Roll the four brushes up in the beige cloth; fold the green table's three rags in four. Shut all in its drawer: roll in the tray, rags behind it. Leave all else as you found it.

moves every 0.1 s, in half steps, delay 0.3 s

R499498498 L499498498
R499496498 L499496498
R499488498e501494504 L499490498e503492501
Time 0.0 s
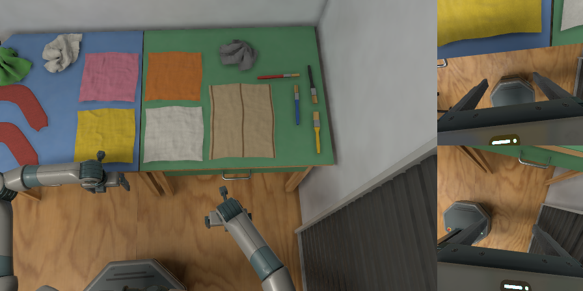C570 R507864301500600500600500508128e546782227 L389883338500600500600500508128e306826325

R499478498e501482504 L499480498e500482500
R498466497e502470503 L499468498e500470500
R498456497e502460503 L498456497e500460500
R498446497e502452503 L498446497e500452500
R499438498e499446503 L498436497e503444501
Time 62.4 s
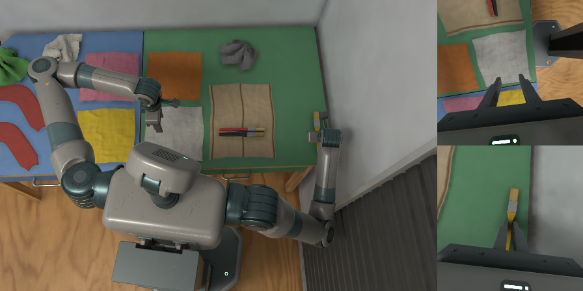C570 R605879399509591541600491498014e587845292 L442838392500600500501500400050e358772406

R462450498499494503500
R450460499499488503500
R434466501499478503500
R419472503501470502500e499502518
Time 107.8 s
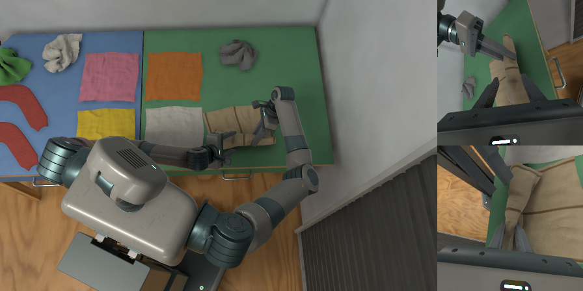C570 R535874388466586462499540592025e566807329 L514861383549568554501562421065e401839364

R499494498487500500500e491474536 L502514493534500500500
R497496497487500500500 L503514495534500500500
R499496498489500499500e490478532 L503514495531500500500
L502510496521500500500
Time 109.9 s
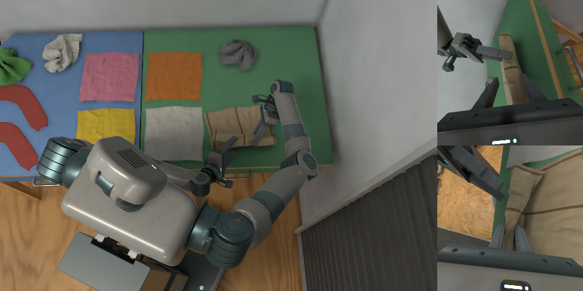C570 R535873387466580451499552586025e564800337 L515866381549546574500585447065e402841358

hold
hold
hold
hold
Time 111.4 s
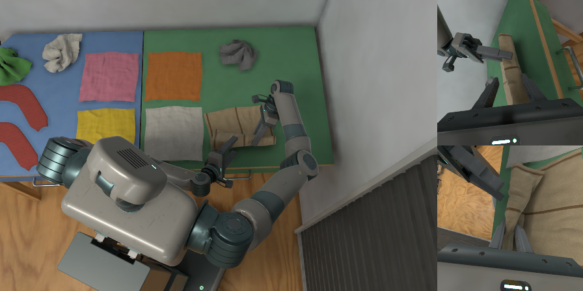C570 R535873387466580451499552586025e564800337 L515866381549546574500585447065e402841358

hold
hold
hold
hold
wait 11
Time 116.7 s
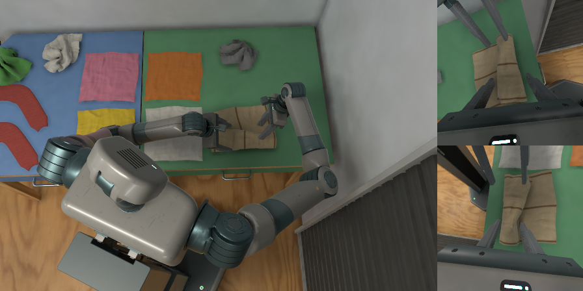C570 R541860394466593483499518598055e579798322 L510862387550586513502514401091e397834374

hold
R502492493506498501500 L506504501497498503503
R508480485516494500500 L516514507488494507500
R513472478524490501503 L526524512482490513503
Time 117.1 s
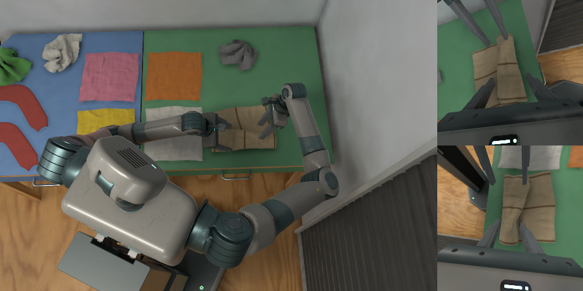C570 R541860394466592483499518598055e579798322 L510862388550586513502514401091e396834374

R515468474527490501500 L530530514480488514500
R512472474528490503505 L530530511483488511504
R509478474531492503500 L525530511486490509500
R505484475531492503500 L522530508
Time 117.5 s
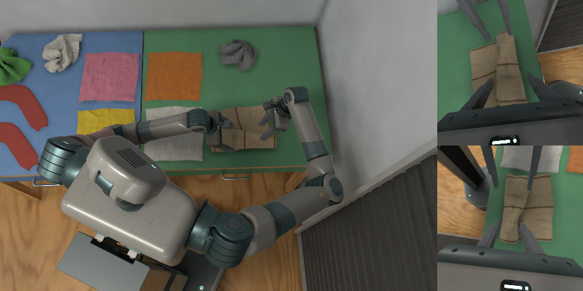C570 R543857392466594492494507600058e584797314 L513866389545589508505506400097e403834375

R501492476531494503500 L519530505
R499496477531496503500e524500420 L515530503498498501500
R499500477532498504500 L514530501
R499500477534498503500 L514528501500500500500
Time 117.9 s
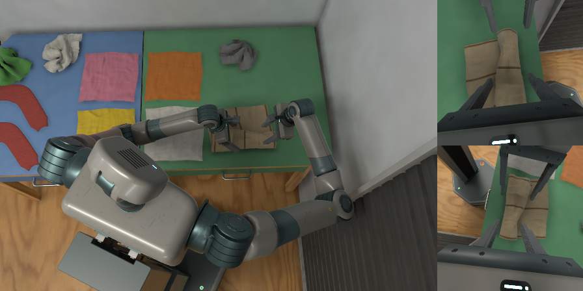C570 R545854388465594507490489599060e589797301 L518871391541591504510500400101e409833375

R496504477535500505500 L513528500
R494506477535500505500 L511528501
R494510477535502505500 L507528499
R493508482529502504500 L504524499
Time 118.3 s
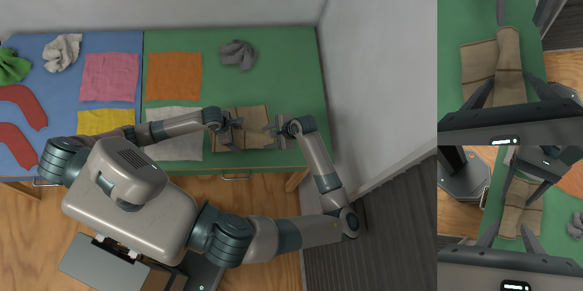C570 R545855384463589526489468594060e593798286 L521877391541591504510500400101e411833373

R495504488 L500514500
hold
R496498498503500500500
hold
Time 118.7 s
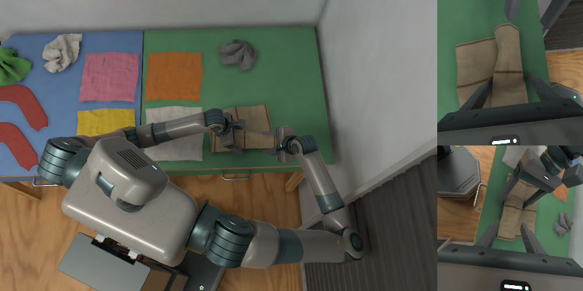C570 R544856381462584539491454588060e593798273 L522881391541591504510500400101e412834372

R497498500
hold
hold
L499496498
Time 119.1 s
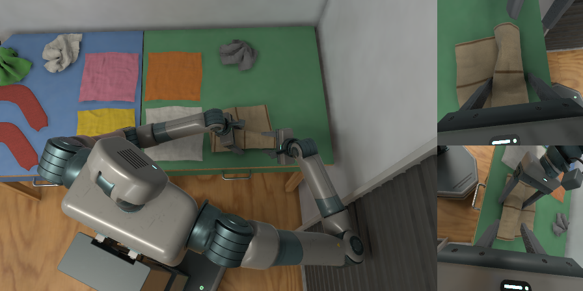C570 R544856381461583540491453588060e593798272 L522881391541591504510500400101e412834372

R497500500
hold
hold
R496498498
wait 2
L499498498500500500494
hold
L499498498500500500494
hold
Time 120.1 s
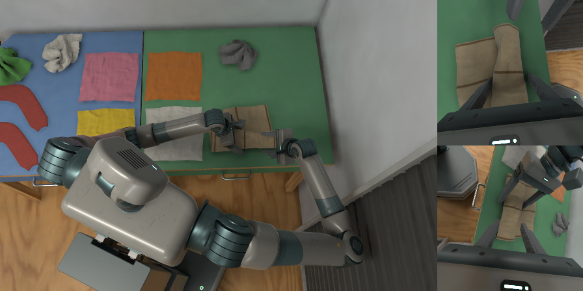C570 R544856381461583540491453588060e593798272 L522881391541591504510500400095e412834372

L497498500500500500494
hold
L497498500500500500494
hold
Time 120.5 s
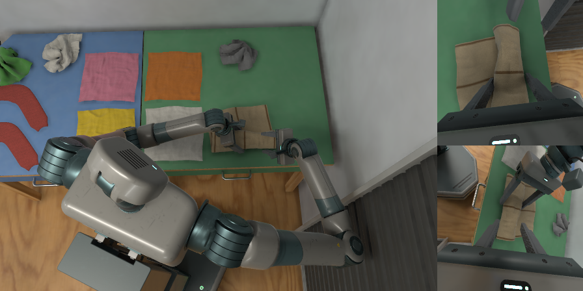C570 R544856381461583540491453588060e593798272 L522881391541591504510500400083e412834372

hold
hold
L499498498502500499494
hold
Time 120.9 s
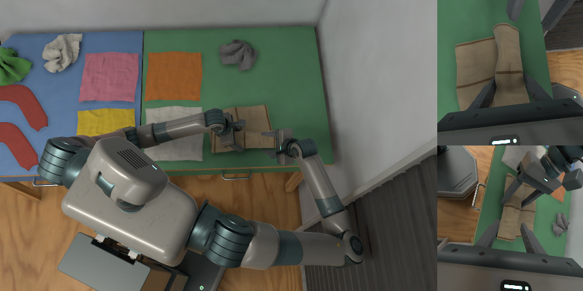C570 R544856381461583540491453588060e593798272 L522881391540591504510500400077e412834372

L496498498500500500494
hold
L497498500
hold
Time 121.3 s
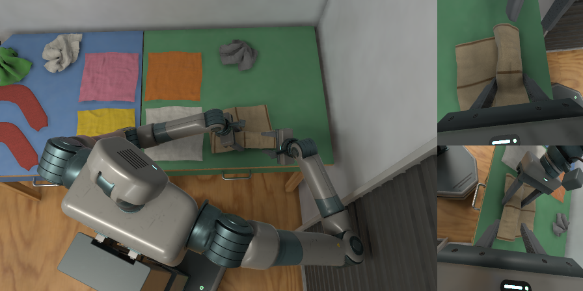C570 R544856381461583540491453588060e593798272 L522881391541591504510500400065e412834372

L499498498500500500494
hold
L497498500500500500495
hold
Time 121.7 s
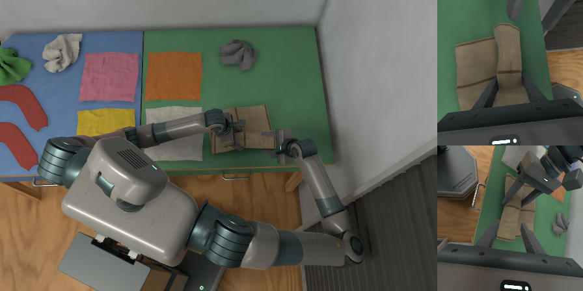C570 R544856381461583540491453588060e593798272 L522881391540591504510500400059e412834372

L497498500502500499494
hold
L499498498500500500495
hold
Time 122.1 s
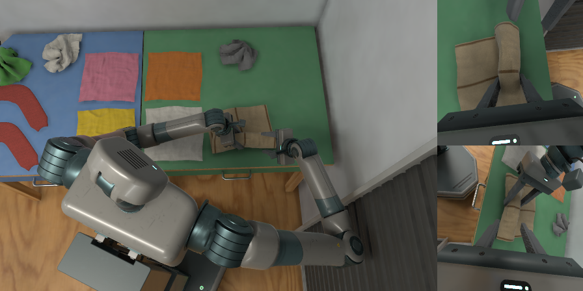C570 R544856381461583540491453588060e593798272 L522881391540591504510500400048e412833372

L499498498500500500494
hold
L497498500500500500494
hold
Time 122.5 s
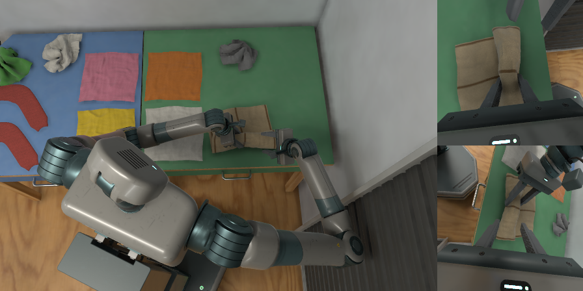C570 R544856381461583540491453588060e593798272 L522881391540591504510500400037e412833372

L497498500500500500494
hold
hold
hold
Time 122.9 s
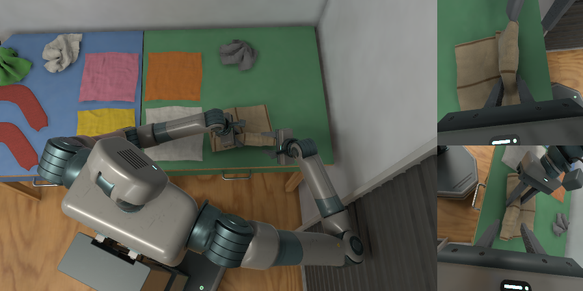C570 R544856381461583540491453588060e593798272 L522881391540591504510500400031e412833372

L497500500500500500494
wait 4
L497498500490500498500
L496494498479500497500
L496492498471500496500
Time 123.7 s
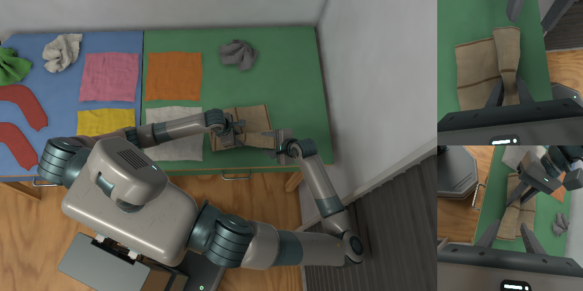C570 R544856381461583540491453588060e593798272 L522881391540591504510500400031e412833372

L497490497468500496500
L499488498469500497500
L500488497469500497500
L499490496469500497500
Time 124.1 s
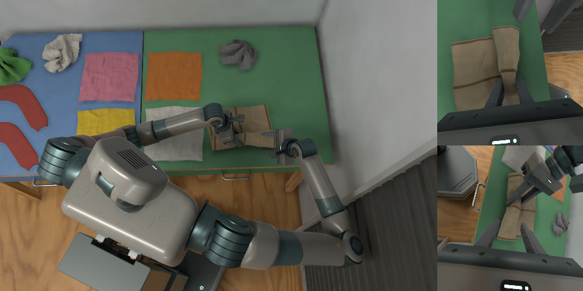C570 R544856381461583540491453588060e593798272 L522880391542590489510484402031e412833374

L497490497468500496500
L497490497468500496500
L499490498468500496500
L499490498468500496500
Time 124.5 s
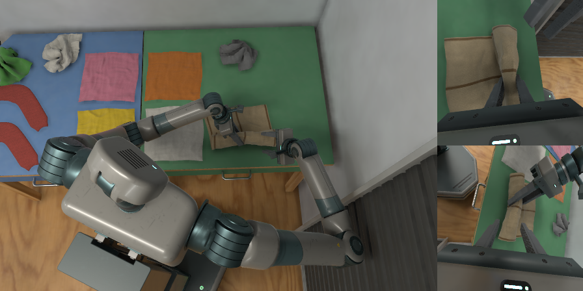C570 R544856381461583540491453588060e593798272 L522879391543587475510468406031e414831376

L497492497469500497500
L497492497469500497500
L497492497469500497500
L499492498469500494500
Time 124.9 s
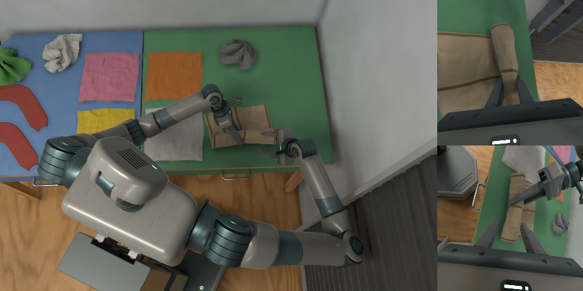C570 R544856381461583540491453588060e593798272 L522878390545579458509449414031e416829378

L497492497468500496500
L497492497468500496504
L497492497469500497500
L499494498469500497500
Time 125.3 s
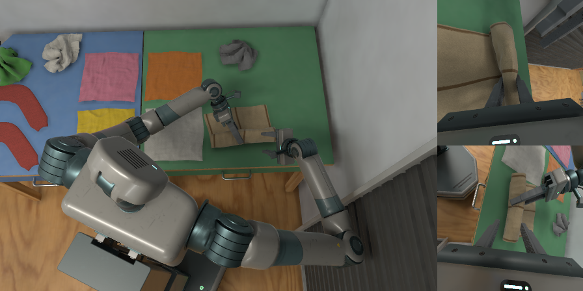C570 R544856381462583540491453588060e593798272 L522877390547568444507434425030e419828380

L497494497469500497500
L497494497469500497500
L496494498469500497500
L496494498469500497500
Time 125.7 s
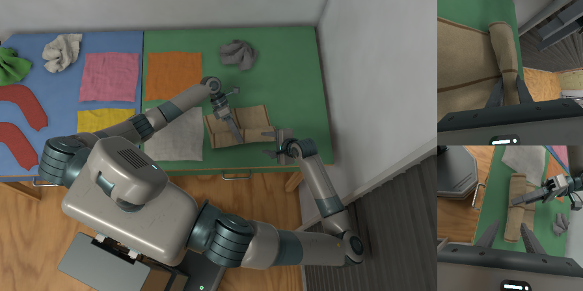C570 R544856381462583540491453588060e593798272 L522876390547558434506422437030e424825381

L497494497471500496500
L499496498480500498500
hold
L497496497497500500500
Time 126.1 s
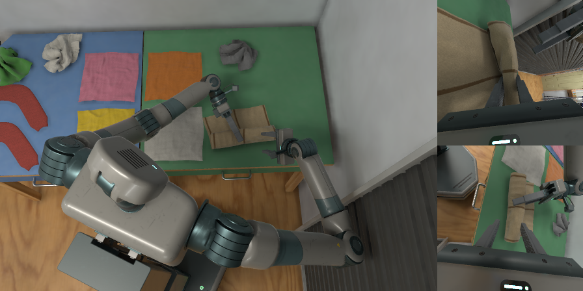C570 R544856381462583540491453588060e593798272 L522876390549542423504411454030e431820384

L496496498
hold
hold
hold
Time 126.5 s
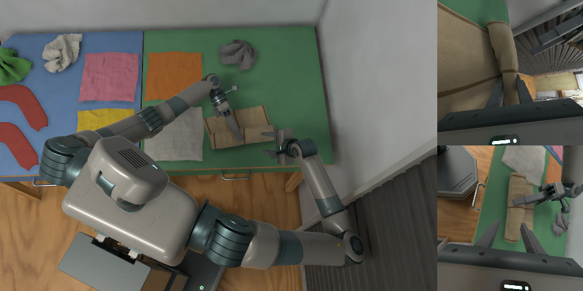C570 R544856381461583540491453588060e593798272 L522875390549540422504410456030e433819385

hold
R481516527493500498512
R461534553486500499524
R451548569483500498500
R452550564485500497500
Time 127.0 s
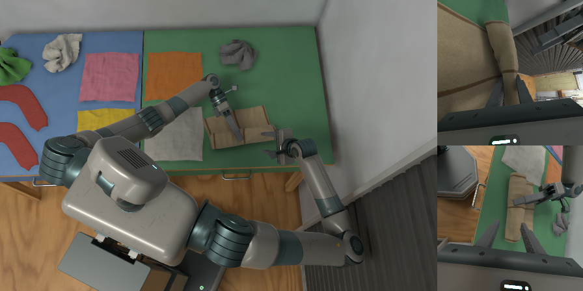C570 R544856381462583540491453588060e593799273 L522875390549540422504410456030e433819385

R462544545490500498500
R470540530
R476536518
R479534515
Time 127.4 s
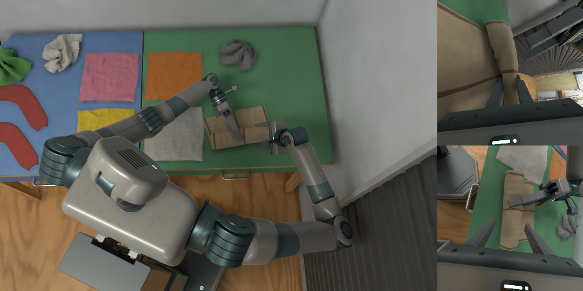C570 R536865393462587532491462592084e586806289 L522876390549540422504410456030e433819385

R480532514
R483530511500502500497
R488528507500500500497
R490524503
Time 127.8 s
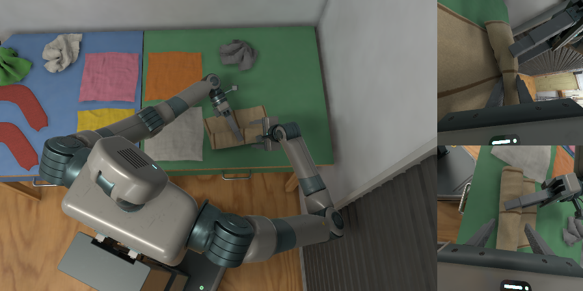C570 R533871395462587532490462592084e582809293 L522875390549540422504410456030e433819385

hold
hold
R497500500
hold
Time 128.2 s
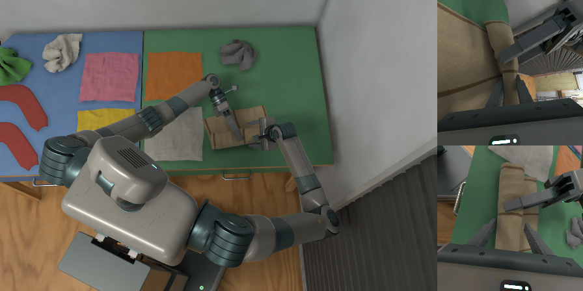C570 R531876397462587531491463592081e580811294 L522875390549540422504410456030e433819385

hold
R499500496500502500495
R498502491
R498506488500500500495
R498506488
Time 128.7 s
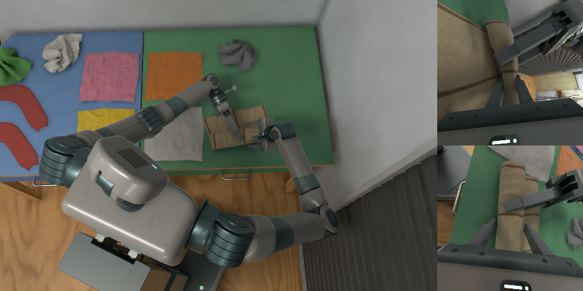C570 R531876397462587532490462592079e580812294 L522875390549540422504410456030e433819385

R499504490499500498495
R499504490
R499504490500500500495
hold
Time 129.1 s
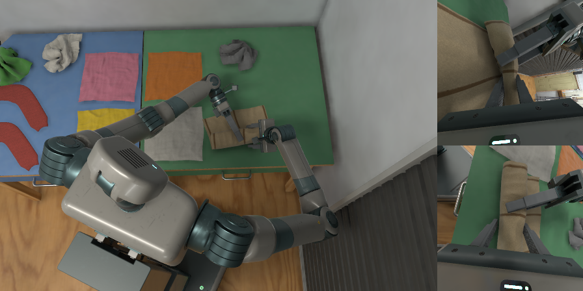C570 R531877395462587532491462592066e580812292 L522875390549540422504410456030e433819385

R499502493500500500495 L497496500499500498504
R498502494
R496502495499500498495
R496500495 L498494501502498499500
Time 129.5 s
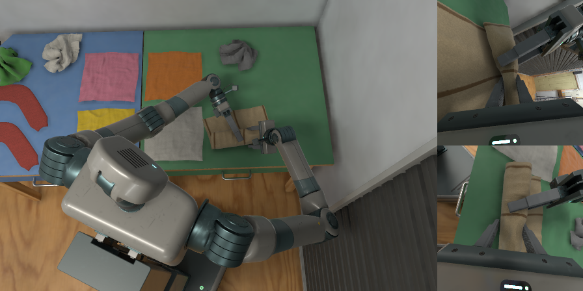C570 R532878394462587532491462592057e581812291 L522876389548540422504410456029e433818385

R496498498500500500495
hold
R497498497500500500495 L496496498500500500504
hold
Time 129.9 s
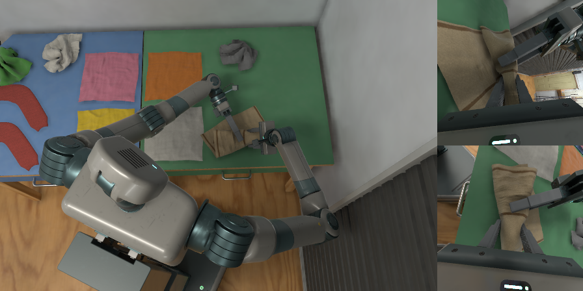C570 R532878394463587531491463592047e581812291 L522876390548540422504410457029e433819385

R499500498502500499495
hold
R496498498500500500495
R496498498 L497498500
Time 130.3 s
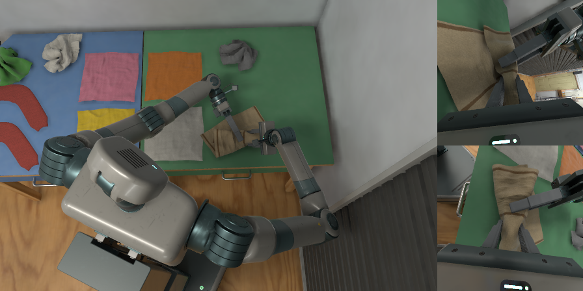C570 R532878394462587531491463592038e581812291 L522875390548540422504410456029e433819385

R496498498500498500495
hold
hold
R497498497500498500495
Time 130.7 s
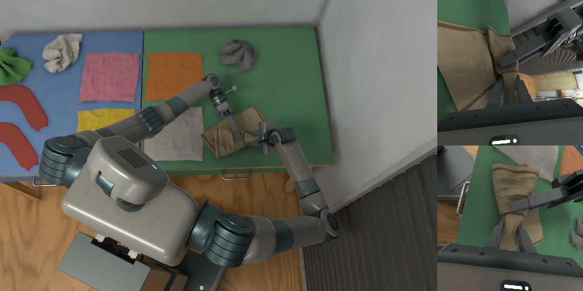C570 R532878394462587532492463592033e581812291 L522875390548540422504410456028e433819385

hold
R497500497500498500505
hold
R496500495
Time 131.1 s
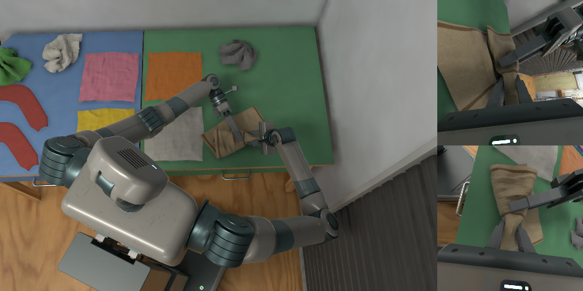C570 R532878394462587532492463592032e581812291 L522875389549540422504410457028e433819385

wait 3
L497494500
L496492498500500500518
L497490497
R496498498502498499505 L496490498500500500505
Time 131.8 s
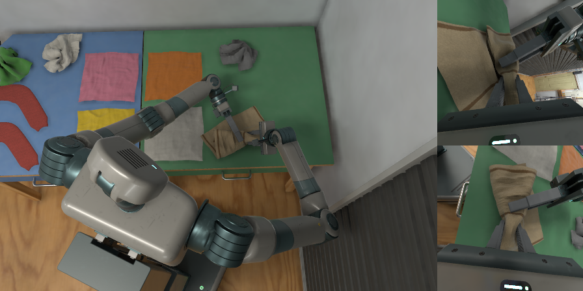C570 R532878394462587532492463592031e581812291 L522875389548540422504410456028e433819385

L494490502
R497498500500500500505 L489486512
R499498498500500500505 L482482523
L479480534
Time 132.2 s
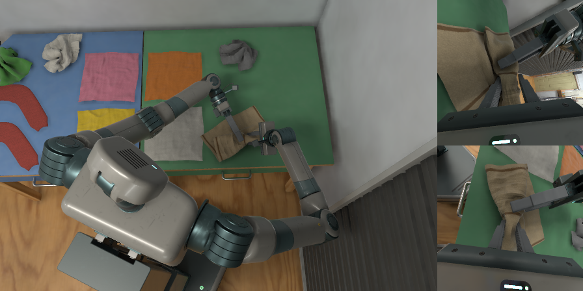C570 R532879393462587532491462592025e581812291 L522874389548540422504410457047e432819385

R497500500499500498505 L474478540
R497500500 L472478542500500500503
L470478538
L470478533500500500506
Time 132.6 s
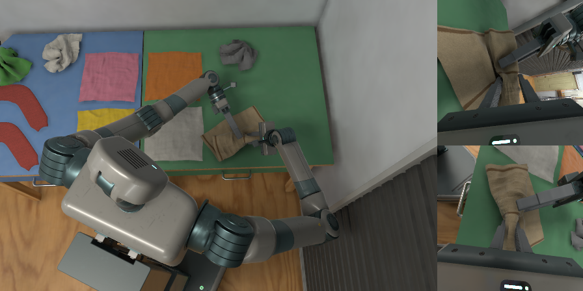C570 R532878393462587532490462592023e581812291 L519871394549540422504410457047e431817388

L471478524503500500500
L474478516506500501506
L475478511511500501500
L476478509517500502506
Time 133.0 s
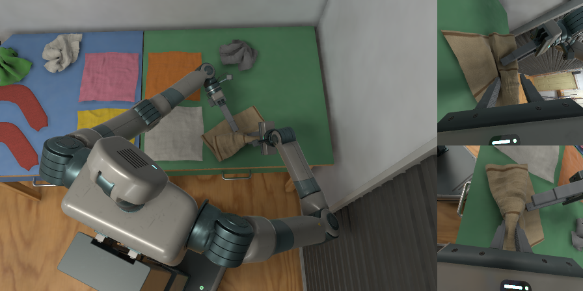C570 R532878393462587531490463592023e581812291 L515868401549540422504410456056e429816391

L475478508523500502500
L474478506528500503506
L474476503533500501500
L473478502537500503506
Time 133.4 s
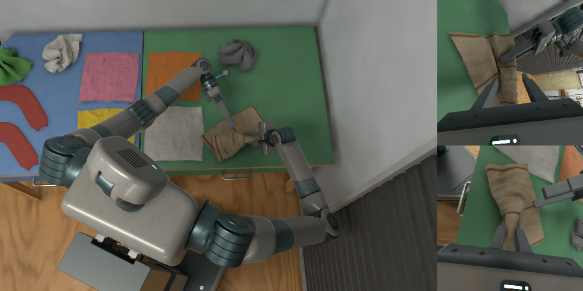C570 R532878393462587531490463592023e581812291 L511865403548547426505414449068e422819390

L474476501538500502500
L476476499538500502500
L483482498528500503500
hold
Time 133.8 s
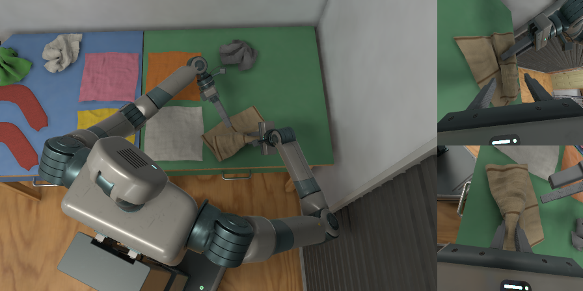C570 R532878393462587531490463592023e581812291 L507861403547562438507427432080e412823388

hold
hold
hold
hold
